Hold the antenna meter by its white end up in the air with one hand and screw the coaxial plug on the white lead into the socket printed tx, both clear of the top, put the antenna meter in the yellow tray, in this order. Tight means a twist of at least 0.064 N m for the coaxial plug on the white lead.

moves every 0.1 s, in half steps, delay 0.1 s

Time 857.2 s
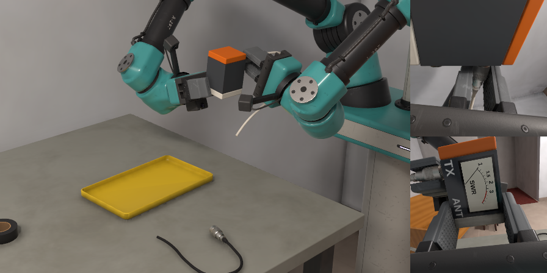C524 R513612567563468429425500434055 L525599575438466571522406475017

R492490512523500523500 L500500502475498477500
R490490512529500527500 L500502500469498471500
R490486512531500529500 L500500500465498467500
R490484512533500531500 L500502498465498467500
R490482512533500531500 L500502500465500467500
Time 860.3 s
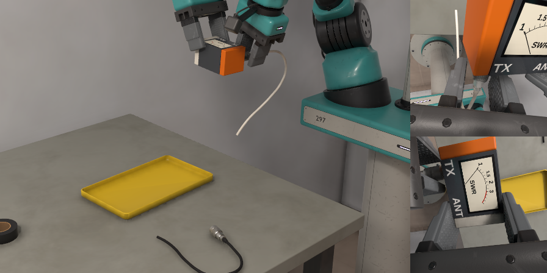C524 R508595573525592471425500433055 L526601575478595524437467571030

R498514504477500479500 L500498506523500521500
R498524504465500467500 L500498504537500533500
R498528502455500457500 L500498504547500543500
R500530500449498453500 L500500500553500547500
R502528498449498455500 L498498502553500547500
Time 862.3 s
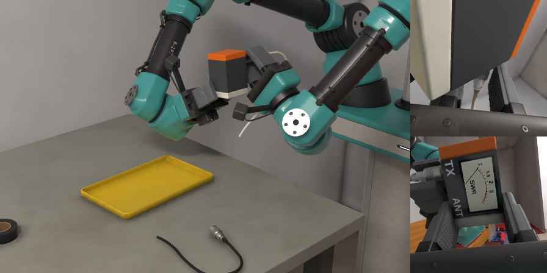C524 R515613565555443439425500434055 L526599576446441560539419457030

R496498504512500508500 L500500500490500490500
R492496510522500519500 L500500502479502479500
R488490516535500531500 L498500504463502467500
R484488518543500539500 L498502502453500457500
R481482520549500545500 L500502502447500453500
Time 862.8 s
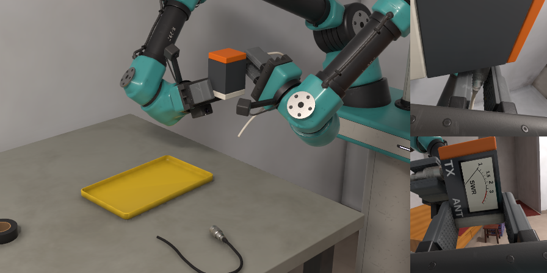C524 R513613567561462431425500434055 L526599576439460569526408470017

R481480520551500545500 L500504500447500451500
R484476518551500545500 L500502500445498451500
R486474516549500545500 L500502500445498451500
R488472514549500545500 L500502500447500451500
R490470512551500547500 L500502498447500451500
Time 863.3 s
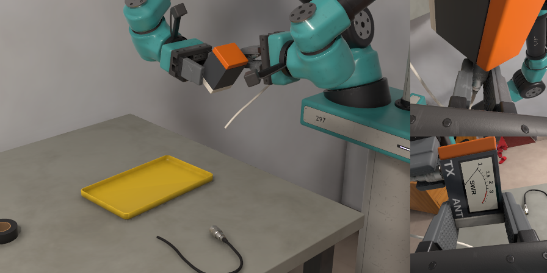C524 R509608571565523428425501433055 L526600576436525572483403518017

R492468508549500547500 L500502496447500453500
R494466506549500547500 L500502498447500453500
R498468502549500545500 L500502498447500451500
R500468498547500545500 L502502498449500453500
R502474496537500537500 L500502498459500461500
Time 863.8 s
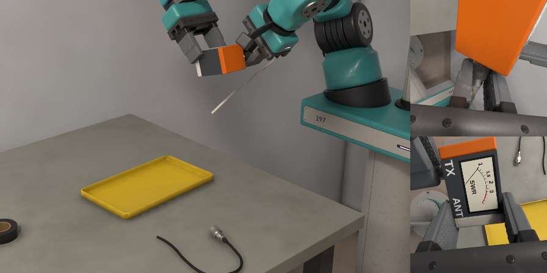C524 R507599574543577452425501433055 L526600576460580545447439559017

R502484496525500525500 L500502498473502473512
R500500500504502502500 L500504500496502494500
R502512502482500482500 L502504504518500514500
R500524504467498467500 L502502504537500533500
R500528502457498459500 L500500504549502543500
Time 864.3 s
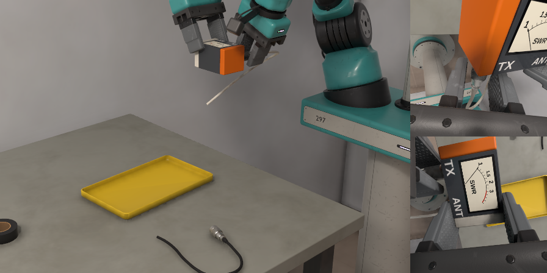C524 R507597573532588464425500434055 L526601575472590532440457567029

R500532500451500455500 L500500500553500547500
R502532498449500453500 L500498502553500547500
R506530494449498453500 L500496502553502547500
R508530490447498451500 L498496502555502549500
R510528488447498451500 L498496500555500551500
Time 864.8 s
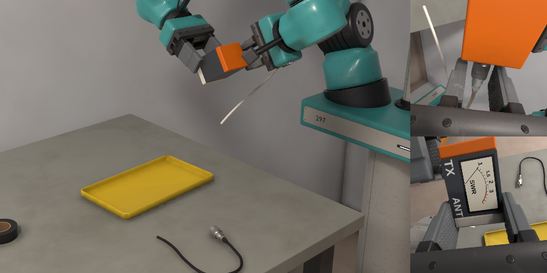C524 R508605573559546434425500433055 L526600576442549565467413536029

R512526486447500453500 L500496500555500551500
R514520484447500453500 L502496498555502549500
R515520480447500453500 L500496498555502549500
R517516480449500453500 L500496498555500549500
R519514480451500455500 L502498496553500549500
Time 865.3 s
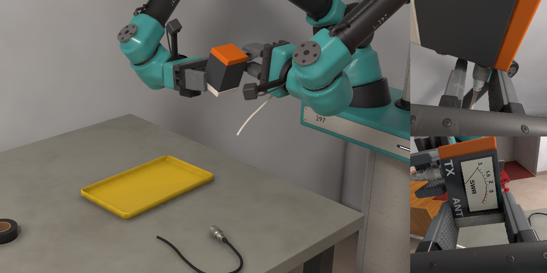C524 R512611569566484426425500434055 L526599576435484574510401488029

R514510482457500463500 L504500496545500541500
R510506488471500473500 L502500498531500529480
R502500498494500494500 L502500500508500508500
R494498508516500514500 L500502500484500486500
R486490516533500531500 L498502502465500467500
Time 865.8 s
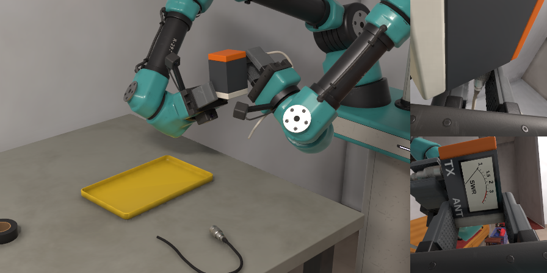C524 R515613565556447436425500434055 L526599576444445562536416459018

R483488520545500539500 L498504502453500457500
R481482522549500543500 L500502502447500453500
R483480520549500545500 L500504502447500451500
R484476518549500545500 L500504500445500451500
R486472516551500545500 L500502500445500451500
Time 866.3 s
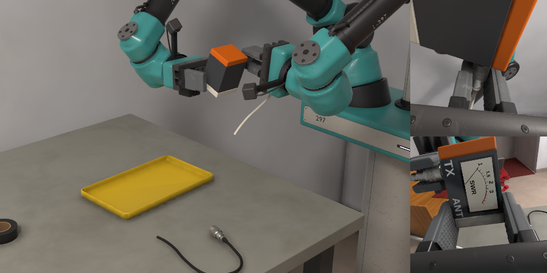C524 R511610570566498425425500434055 L525600576434498575502400498017

R488472514551500545500 L500502498447498451500
R490470512549500545500 L502502498447498451500
R492468508549500545500 L500502498447500451500
R492466506549500547500 L500502498447502451500
R496468502549500547500 L500502496447502451500
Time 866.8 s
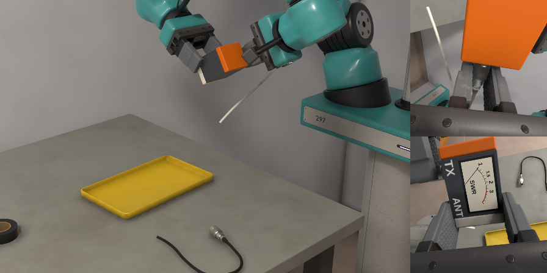C524 R508603573555558440426501433055 L526600576447561560459420545017

R500468500547500545500 L500502498449500453500
R502474496539500537500 L500502498457500463500
R502482496527502525500 L500502498471500473500
R502492498514502512500 L500504500484500486500
hold
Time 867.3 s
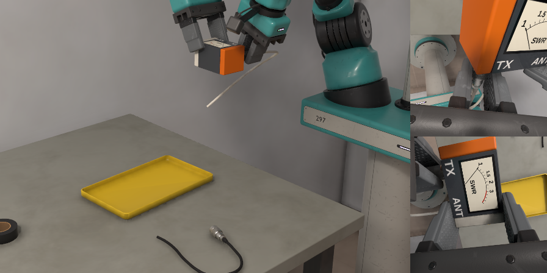C524 R507595573527592470425500433055 L526600575476594526438465570017

hold
hold
hold
hold
hold
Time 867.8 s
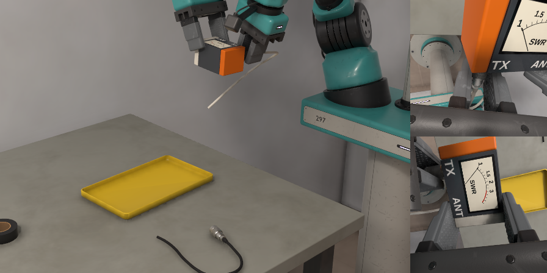C524 R508595573525592471425500434055 L526601575478595524437467571017

L500502502
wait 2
R500504500488500490500 L500502502512500508512
R500512502477500477500 L500502502523500521500
R498522504465500465500 L500500500537502533500
R498528502455500459500 L500498502547502543500
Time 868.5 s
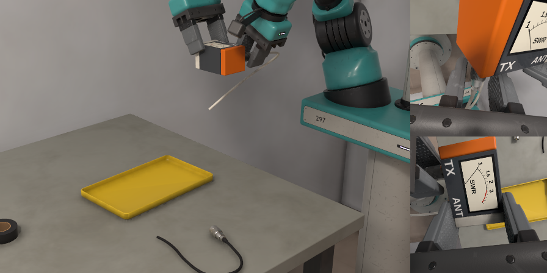C524 R508597573535585461425500433055 L526601576469588535441453566029

R498532500451500455500 L500498500553500547500
R502530498449498453500 L500496500553500547500
R504530494449498453500 L498496500555500549500
R506528492449500453500 L498496502555500549500
R510528488447500453500 L500496498555500549500
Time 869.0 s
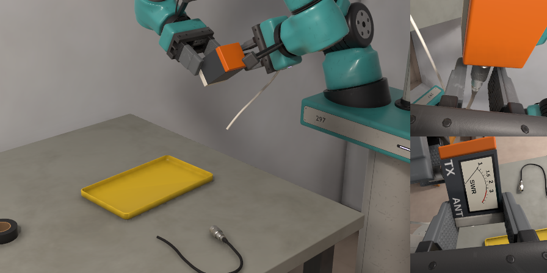C524 R509605572561540432426500433055 L526600576440542568472409531029

R512524488447500453500 L500496498553502549500
R514522484449500453500 L500496498555502551500
R514520482449500453500 L500496498555500551500
R517518480447500453500 L502496496555500549500
R519514480449500455500 L504496496553500547500
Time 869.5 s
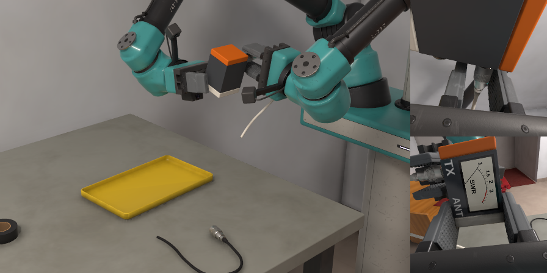C524 R512611568565477427425500434055 L525599576435477573515403483029

R514510484459500463500 L502500496543500541500
R510504490473500475500 L502500498529500529480
R502500498494500494500 L502500500506500506500
R494498508516500514500 L502500502484500486500
R486490516533500531500 L498502504465502467500
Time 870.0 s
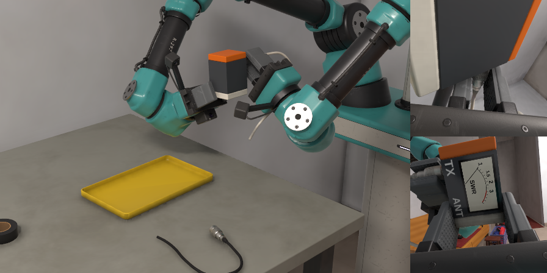C524 R515613565557450436425500434055 L526599576443448563535415461018

R481488520545500539500 L498504504453502457500
R483480520549500545500 L500502502447500453500
R483480520551500545500 L500504502447500451500
R486476518551500545500 L500504500447500451500
R486474516551500545500 L500504500445500451500
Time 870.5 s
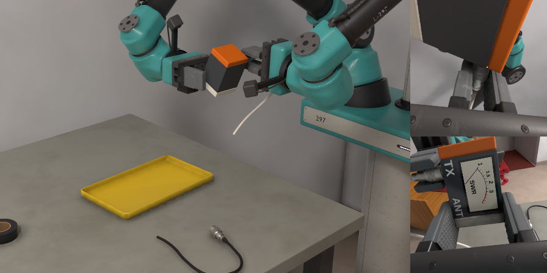C524 R510610570567505426426500433055 L525600576434504575497400503017

R488470512549500545500 L500504498445500451500
R488468512549502545500 L500502498445500451500
R492466508551502547500 L500502498445500451500
R494468506549500545500 L500502498447500451500
R498466502549500545500 L502500498447500451500
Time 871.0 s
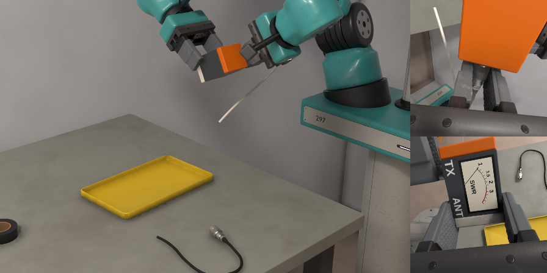C524 R508602573552563443426501433055 L526601576450566556456425549017

R498468500547502545500 L500502498449500455500
R500474496539502537500 L500502498459500463500
R500484496525502525500 L500502498473500473512
R500498498504500504500 L502502500494502494500
R500512502482500484500 L502502504518502514500
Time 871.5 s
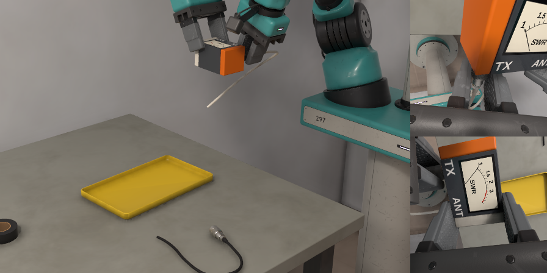C524 R508595573527591469425500433055 L526600575476594526438465570023

R498524504467500467500 L500502502537500531500
R500528502455500459500 L500500502549500543500
R500532500449498455500 L500500500553500547500
R502532498449498453500 L498498502553500549500
R504530494449498453500 L498496502553502549500
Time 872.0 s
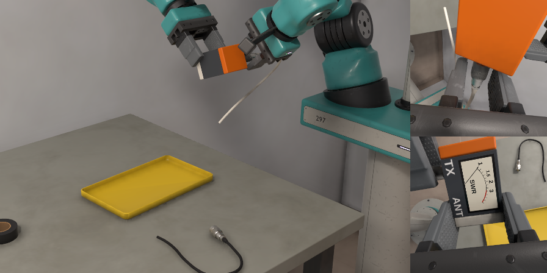C524 R508602573552562441425500433055 L526601576449565557457424548029

R508528490449500453500 L500496500555502549500
R510528488447500451500 L500496500555500549500
R512526486447498453500 L500496500555500549500
R512522484447500453500 L500496500555502551500
R514518482449500453500 L500498498555502551500
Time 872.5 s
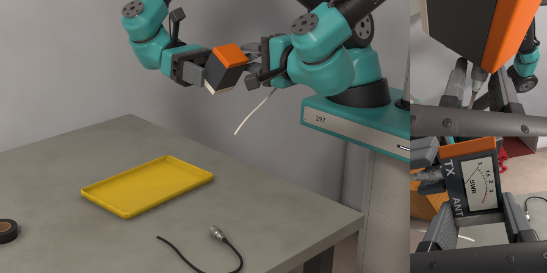C524 R510609570567503426426500433055 L525600576433504575497400503029

R517518480447500453500 L500498498555500549500
R519516480449500453500 L502498496553500547500
R516510482459500461500 L504498496545500541500
R510506488469500473500 L502500498533500531500
R506502494482500486500 L502500500518500516500
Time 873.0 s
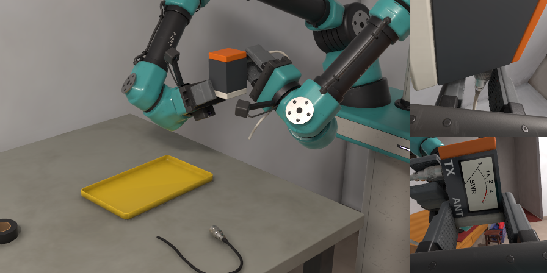C524 R515613565557449436425500434055 L526599576443447563535415461029

hold
hold
hold
hold
hold
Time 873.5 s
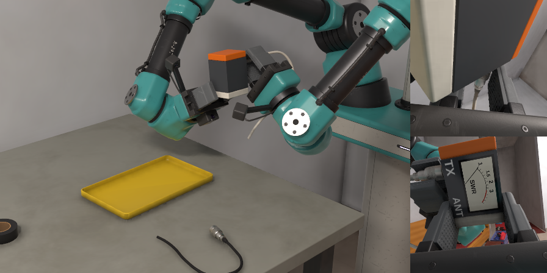C524 R515613565555443438425500434055 L526599576446442560539419457029

hold
R496498504510500508500 L500500500490500492480
R492496510521500521500 L500500500477500479500
R486490518535500533500 L500500502463500465500
R481486520545500539500 L498502502453500457500
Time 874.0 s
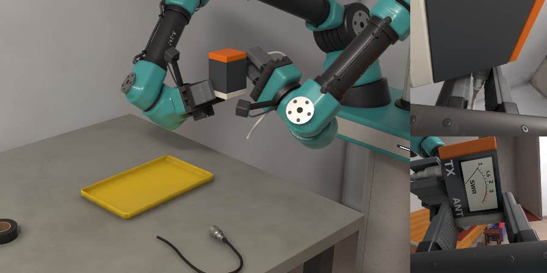C524 R514613566560457433425500434055 L526599576441455567530411466018

R481480520549500543500 L498502502449500453500
R484480518549500543500 L500504500447500451500
R486476518549500545500 L502504500445500451500
R486472516549500545500 L500504500447500451500
R486470514549500545500 L500502500447500451500
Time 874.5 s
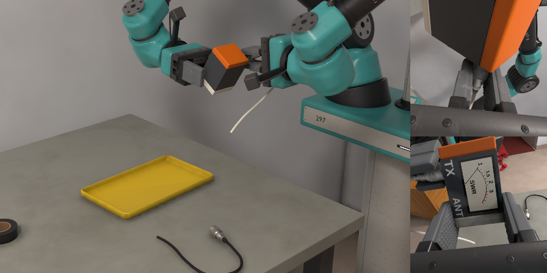C524 R510608571566517427425500433055 L526600576435518574488402514017

R490468512549500545500 L500502498447500451500
R492468508549502545500 L500502498447500451500
R494468504549500545500 L500502498447500453500
R498468502549500545500 L500502498447500453500
R500470498547500545500 L500504498451500455500
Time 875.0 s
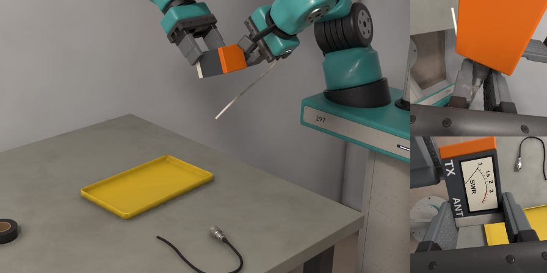C524 R507600573547572449426501433055 L526600576456576549449435556017

R502474498537500537500 L500502500459500463500
R502484496525502525500 L502502500473502473512
R500498500504500502500 L502502502496502494500
R500512500484500482500 L502504502518500514500
R500524504467500467500 L500502502537500533500
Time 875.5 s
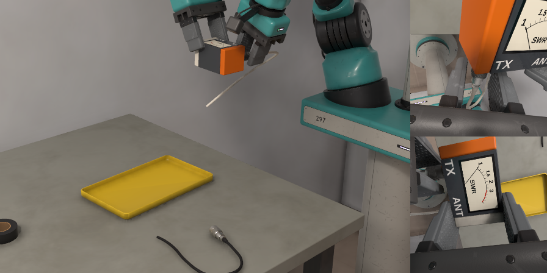C524 R507596573529590467425500433055 L526600575474592529439461569029

R502532502455498457500 L500500504549502543500
R500532500449498453500 L500498502553502547500
R502532496449500453500 L500498502555500549500
R506530494449500453500 L498498502555500549500
R508530492447498453500 L498496502553500549500
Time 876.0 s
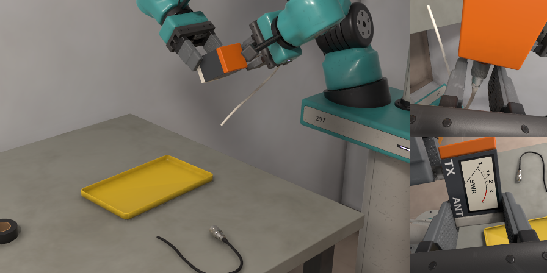C524 R508604573557551436425500434055 L526600576444554563464416540029

R510528488447498453500 L500496500555502549500
R512526486447500453500 L500496500555502549500
R514522482449500453500 L500496498555500549500
R516520482447500453500 L500496498555500551500
R519516480447500453500 L502496496555500551500
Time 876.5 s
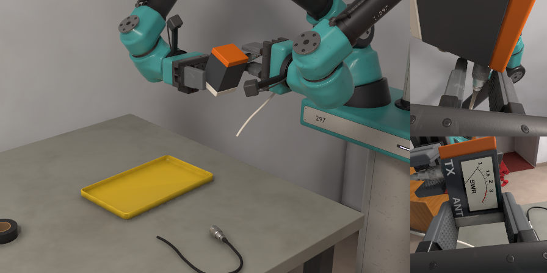C524 R511610569566491426425500433055 L526599576434491574506400493029

R517514480449500453500 L502498498553500549500
R514510482457500461500 L502500496545500541500
R510506488471500473500 L502500498531500529480
R502500498494500494500 L502500498508500506500
R494498508516500514500 L500500500484500486500
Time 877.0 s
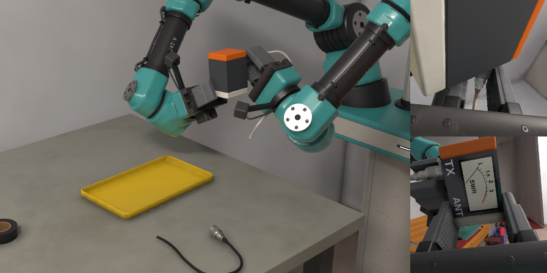C524 R515613565556446437425500433055 L526599576445444562537417458021

R488488516533500531500 L498500504465500469500
R483488520545500539500 L498504504453500457500
R481482520549500545500 L498504502447500453500
R483480520549500545500 L498504500447500451500
R486476518549500543500 L500504500447500451500
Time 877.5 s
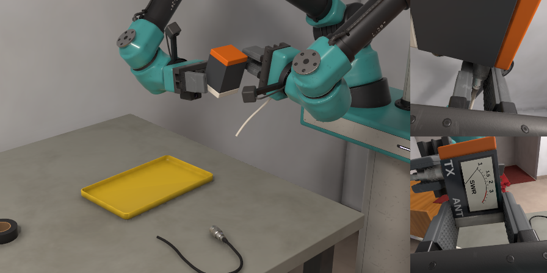C524 R511611569566492426425500433055 L526600576434492575506400494017

R488474516549500545500 L500502500447498451500
R488470514551500547500 L500504498445498451500
R490468512551500545500 L500502498445500451500
R492468508549500545500 L500502498447500451500
R494468504549500545500 L500502498447500451500
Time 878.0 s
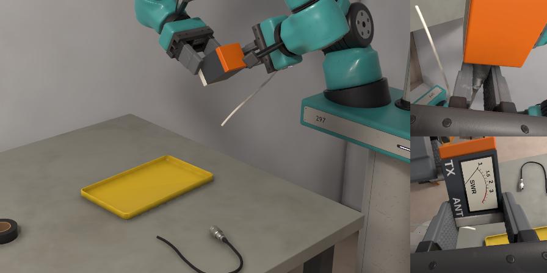C524 R508604573557553437426501433055 L526600576445556562463417541017

R498468502549500545500 L500502498447500453500
R500470500547500545500 L500502498451502455500
R502476498537500537500 L500502498461502463500
R502484496527502525500 L500502498471500473500
R502492498514500512500 L500502500484500486500
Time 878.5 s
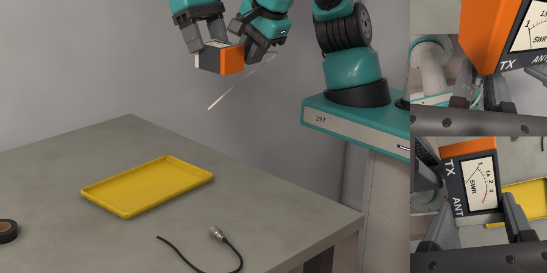C524 R507596573529590467425499433055 L526600575474592528439462569017

R502498498504500504500 L502502500496500494500
hold
hold
L500502502
R500502500496500496500 L500502502504500502512
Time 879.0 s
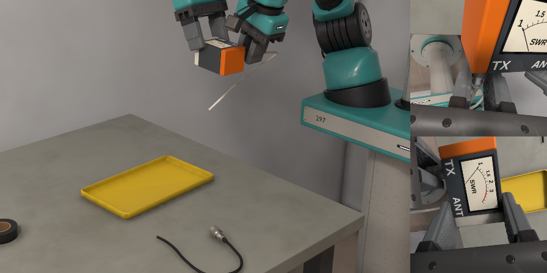C524 R508595573525592471425500433055 L526601575478595524437467570017

R500508502486500486500 L500502502514500512500
R500516502475500475500 L500500504527502525500
R500524504463500465500 L500500504541502535500
R500530502455500457500 L500498504549500543500
R502532498451500455500 L498498502553498547500
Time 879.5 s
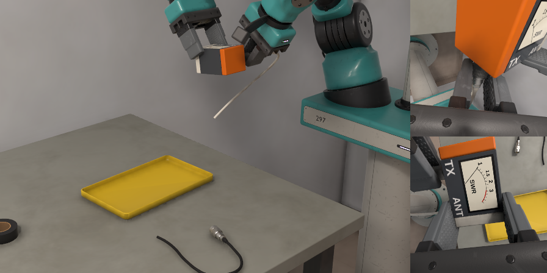C524 R507599574543576452425500433055 L526601576460579546448439560018

R504530496451498455500 L500496500553498547500
R504530494449498453500 L500498500553500549500
R506528490447500453500 L500496500553500549500
R510524488449500453500 L500496498553500547500
R512524486449498453500 L500496498555502549500
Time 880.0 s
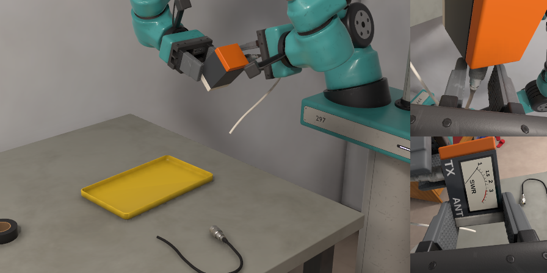C524 R509607571564524427425500434055 L526600576435526572483403519029

R514522484449500455500 L502496498555502549500
R516520482447500453500 L502498498555500549500
R519514480447498453500 L502498498555500549500
R519512480453498457500 L502500496549500547500
R514508486463500465500 L504500498539502537500
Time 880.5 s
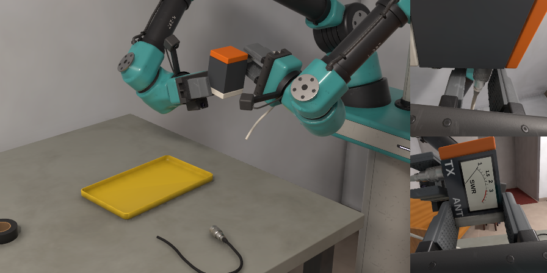C524 R513612566561462431425500434055 L526599576438461568526408471029

R508504494479500479500 L504500500523502521480
R500500502500500502500 L502502500500500500500
R494496510521500521500 L500500502478500481500
R486488516539500533500 L498502504461502463500
R483486520547498541500 L498504504451502453500
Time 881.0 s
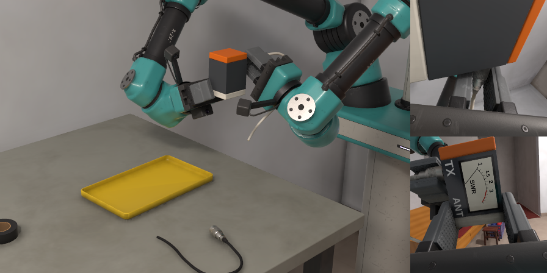C524 R513613566560459431425500434055 L526599576440458568528409468017

R483482520549500545500 L500504502447500453500
R484480518549500545500 L500504500447500453500
R486474518551500545500 L500502500445500451500
R486474516551500545500 L500502500447500451500
R488472514551500545500 L500502498447500451500
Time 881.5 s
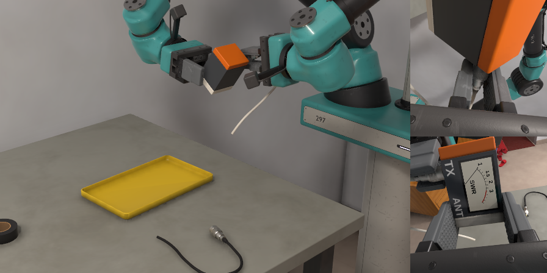C524 R509608571565521427425501434055 L526600576436522573485402516017

R490470510551500547500 L500502498445500451500
R492468508549500547500 L500500498445500453500
R496468504549500547500 L502500498447500453500
R498470500549500545500 L502502498449500453500
R500472498545500543500 L500500498453500457500
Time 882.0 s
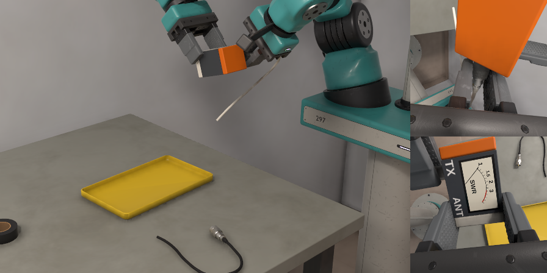C524 R508599574545575451425501433055 L526601576458578547448437558017

R500478496535500535500 L500500498461502465500
R502488498519500521500 L502500498479502479512
R500506500498500498500 L502502500502502500500
R500518502479500477500 L502502504523502521500
R500526502463500463500 L500502504541500535500
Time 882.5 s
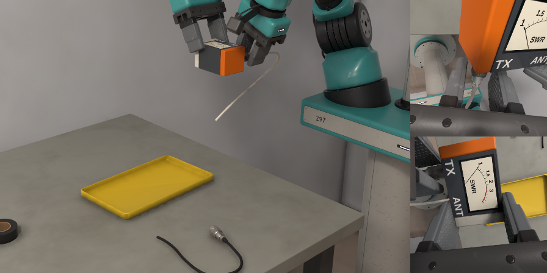C524 R507597573531589465425500433055 L526601575473591531440459568029

R500528502453500457500 L500500502551500545500
R500530500449498455500 L500500502553500547500
R504530496447498453500 L500498502555502549500
R506530492447500451500 L498498502555502549500
R508528490449500451500 L500496500555500549500
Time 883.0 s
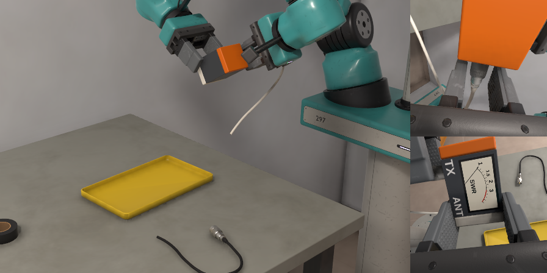C524 R508604573558548434425500433055 L526600576443550565466414538029

R510526488449498453500 L500496500555500549500
R512524484447498453500 L500498498555500551500
R514520482447500453500 L500496500555502551500
R517518480447500453500 L500496498555502551500
R519516478447500451500 L502496496557500552500
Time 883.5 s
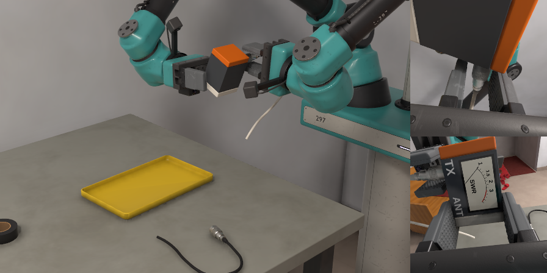C524 R512611569566487426425500433055 L526599576434487574509401490029

R517512480451500455500 L502498496551500545500
R512508484461500465500 L502500496539500537500
R508504490473500477500 L502500498527500527500
R506500494486502488500 L502500498516500514500
hold
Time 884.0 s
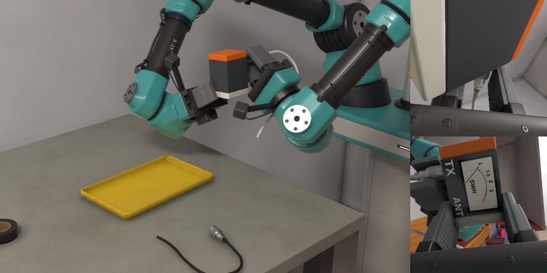C524 R515613565555444438425500433055 L526599576446443561538418457029

hold
hold
hold
R500498502502500502500 L500500502498500498480
R496498506510500510500 L500500502488500490500
R490496510522500519500 L500500500477500479500
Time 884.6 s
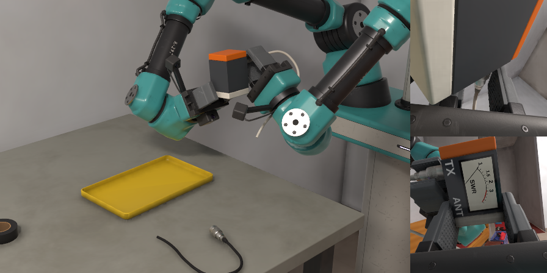C524 R515613565555444438425500434055 L526599576446442561539419457029

R486490514535500531500 L500502502465500465500
R483486520545500539500 L500504504453500457500
R481482522549500543500 L500504504447500453500
R481480520549500543500 L498504500447500451500
R484476518549500545500 L500502500447500451500
